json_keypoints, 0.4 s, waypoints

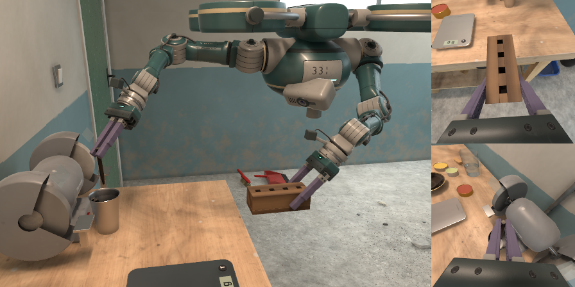R 296 -638 215, 61 -49 -62, -60 -80 4, 8. L 356 -169 83, 1 -68 -73, -100 0 -1, 60. Camera 1078 -477 497, -93 15 -33, 16 99 0
{"right": {"points": [222.4, -578.4, 289.4, 304.2, -626.5, 214.6, 287.2, -649.0, 215.9]}, "left": {"points": [355.6, -86.9, 170.9, 316.5, -168.7, 82.7, 396.3, -168.3, 83.1]}}

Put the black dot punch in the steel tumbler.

{"right": {"points": [221.9, -577.6, 231.6, 300.9, -629.6, 157.0, 288.5, -645.6, 157.9]}, "left": {"points": [355.9, -86.6, 171.5, 321.7, -168.8, 83.7, 391.7, -168.4, 84.1]}}
